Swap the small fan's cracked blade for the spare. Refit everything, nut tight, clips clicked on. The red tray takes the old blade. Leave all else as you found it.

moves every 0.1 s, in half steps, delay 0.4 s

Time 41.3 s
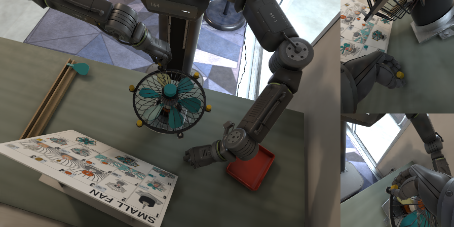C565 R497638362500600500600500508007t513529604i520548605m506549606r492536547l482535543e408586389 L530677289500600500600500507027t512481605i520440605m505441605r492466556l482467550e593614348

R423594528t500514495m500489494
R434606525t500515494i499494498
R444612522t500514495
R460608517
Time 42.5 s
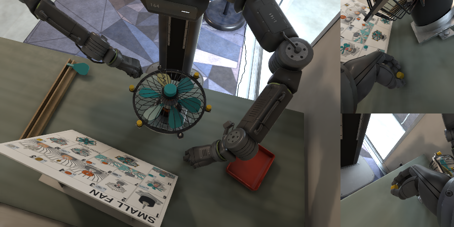C565 R471673371500600500600500509006t513530604i520548605m505549606r492536547l482535543e392605408 L530677289500600500600500507027t512481605i520440605m505441605r492466556l482467550e593615348

hold
hold
hold
Rt500507498i499497499m500494498
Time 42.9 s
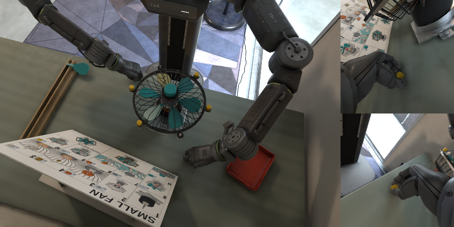C565 R471677371500600500600500509006t513530604i520548605m505549606r492536547l482535543e392607408 L530677289500600500600500507027t512481605i520440605m505441605r492466556l482467550e593615348

Rt500501500i500499500m500499500
Rt500499500i500501500m500501500
Rt500499500i500502500m500502500
Rt500498500i500503500
Rt500498500i500503500m500503500
Rt500492500i500510500m500510499r500498502l500500501
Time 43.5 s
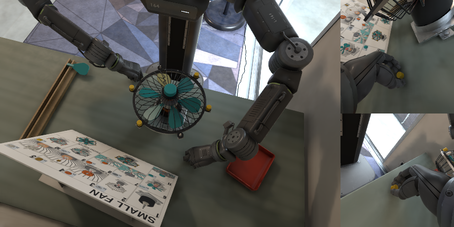C565 R471677371500600500600500509008t513528605i521548605m504550607r492536547l482535543e392607408 L530677289500600500600500507027t512481605i520440605m505441605r492466556l482467550e593615348

Ri499508500m500508499r500498503l500498505
Rm501505499r500498506
Rt500498500l500499502
Rr500499503l500500501
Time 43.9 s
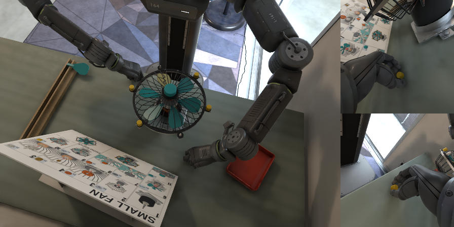C565 R471677371500600500600500509014t513526605i521552605m504553607r492536547l482535543e392607408 L530677289500600500600500507027t512481605i520440605m505441605r492466556l482467550e593615348

Rr500500502l501500501
R501490502r500500502 L501488502
R501476502l500500501 L501472502
R500452500500502500500t500499500i500501500m500501500l500500502 L501446506500498500500t501501500m500499500e509468500
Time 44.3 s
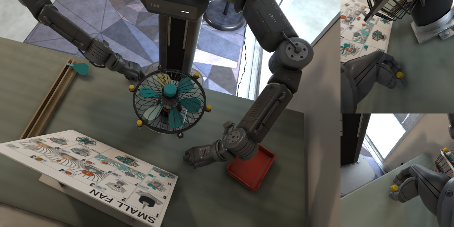C565 R471677371500600500600500509027t513519605i520559605m505559605r492534553l482533547e392607408 L530677289500600500600500507027t512481605i520440605m505441605r492466556l482467550e593615348

R501426497500508500500r500500501 L503420510500492500500
R502402490500518500500 L503394516500488500500
R503386483500532500500e495444518 L504376522500484500500
R505378473500546500500 L505366524500480500500
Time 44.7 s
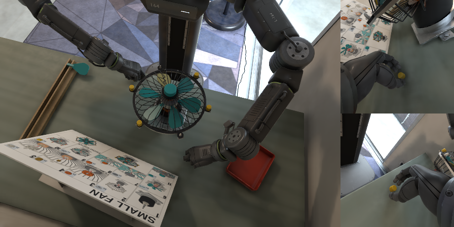C565 R471674371500600500600500509027t513519605i520559605m505559605r492534555l482533549e392606408 L530673289500600500600500508027t512481605i520440605m505441605r492466556l482467550e594613348

R505376464500560500500 L507362528500478500500
R506384457500572500500 L509376542500464500500e545434534
R506400453500580500500 L514402566500442500500
R509422449500586500500 L521434590502420499500
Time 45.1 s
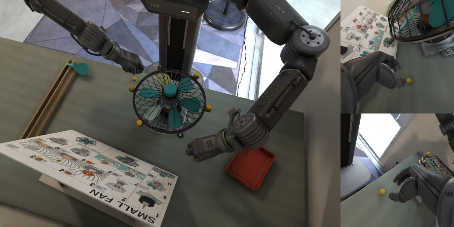C565 R471659369500600500600500497029t512519605i520560605m505560605r492534556l482533550e390600411 L530657291500600499599500514029t513481605i520440605m505440605r492466556l482467550e598606350

R510446446499590498500e524436486 L524464606501408502500
R508468443499592498500e532444474 L523484607502406504500
R508484443499594498500 L518494598500412504500
R507494441500594500500 L515496582501424502500
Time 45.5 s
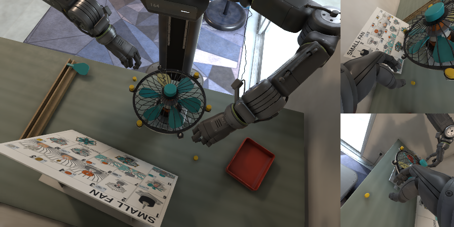C565 R472640361499600500591501458029t512519605i520560605m505560605r492534556l482533550e391589413 L532638299501600499593500538029t513481605i520440605m505440605r492466556l482467550e606595356

R507498441498594501500 L513498563501442502500
R508498443498590501500 L509498542501462502500
R507500450497584499500e561470437 L504500522503480501500
R507500459498570501500 L501498511502490499500
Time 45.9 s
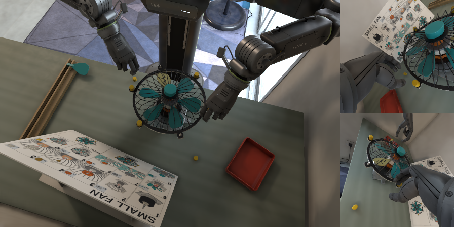C565 R473635351500600501552501415029t512519605i520560605m505560605r492534556l482533550e397578408 L536635317500600499558501582029t513481605i520440605m505440605r492466556l482467550e619590368

R503500470498554501500
R501500479498536501500
L499500503
hold
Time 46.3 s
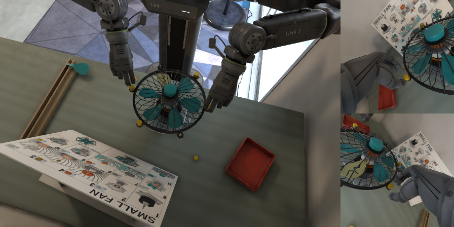C565 R475635342501600501506501400029t512519605i520560605m505560605r492534556l482533550e406573398 L538635322499600499543501590029t513481605i520440605m505440605r492466556l482467550e620590369

hold
hold
hold
hold
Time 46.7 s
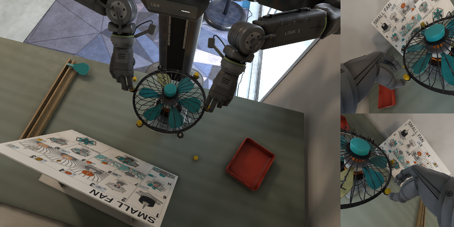C565 R475635339500600500491500400029t512519605i520560605m505560605r492534556l482533550e410572395 L538635322500600500542500591029t513481605i520440605m505440605r492466556l482467550e619590369

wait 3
R499512503 L498510501
R500524504 L498522501
R500534504 L498532501
R499536503 L500534500
R499534503 L500532500
R499528503 L501528502
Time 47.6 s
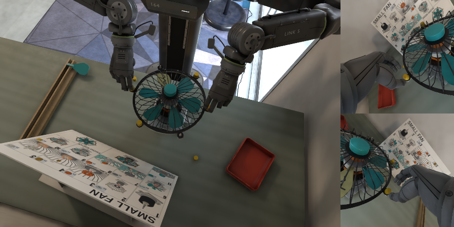C565 R475636339500600500491500400029t512519605i520560605m505560605r492534556l482533550e410572394 L538636322500600500542500591029t513481605i520440605m505440605r492466556l482467550e619590369

R499518503 L499518503
hold
hold
Rt500503500i500498500m500497500 Lt500497500i500501500m500502500
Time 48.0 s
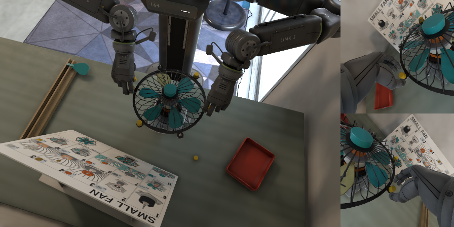C565 R475642339500600500491500400029t512519605i520560605m505560605r492534556l482533550e410576392 L538642322500600500542500591029t513481605i520440605m505440605r492466556l482467550e619592368

Rt500506500i500496500m500495500 Lt500495500i500503500m500505500
Rm500495500 Lt500495500
Rt500505500i500496500m500494500 Lt500495500i500504500m500505500
Rt500504500i500496500m500494500 Lt500496500i500503500m500505500
Rt500504500i500496500m500494500 Lt500496500i500504500m500505500
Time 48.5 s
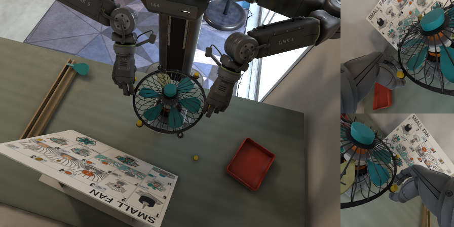C565 R475643339500600500491500400026t512520605i520559605m505559605r492534556l482533550e410577392 L537643322500600500542500591027t513480605i520441605m505441605r492466556l482467550e619593368

Rt500504500i500496500m500494500 Lt499496500i500504500m500505500
Rt500501500i500496500m500494500 Lt499495500m500505500
R501500502i500496500m500499499 Lt499500500i500504501m500505500
Ri500495500 Li500504501m500500499
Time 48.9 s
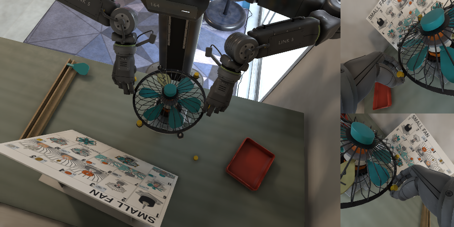C565 R475643339500600500491500400014t513526605i520554605m505552606r492534556l482533550e410577392 L537643322500600500542500591016t513475605i520445605m505447605r492466556l482467550e619593368

Rt501507498i500498499m499495497 Lt500501499i499505500m500499499
Rt502517494i499495497m499490496r500500498l500500498 Li499507499
Rt502521492i498493497m499488495l501500498 Lt501489497i499505498m500506498r500500499l500500499
Rr500500497 Lt502482495i498508497m500509497r500500497l501500498
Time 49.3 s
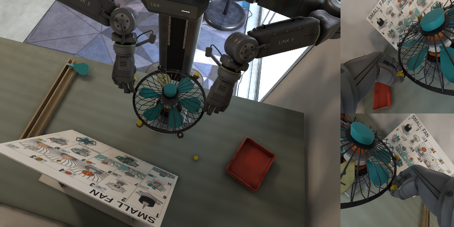C565 R475643339500600500491500400011t512526605i520550605m506549606r492534556l482533550e410577392 L537643322500600500542500591011t512474605i520449606m505451606r492466556l482467550e619593368

Rl501500498 Lt502484496
R499498503r500500498 Lt502483494i498509496m500509496l501499498
Ri499493497r500500498l500500498 Lt502481493i498510496m499510496r500500498l501500498
Lm499510495r500500498
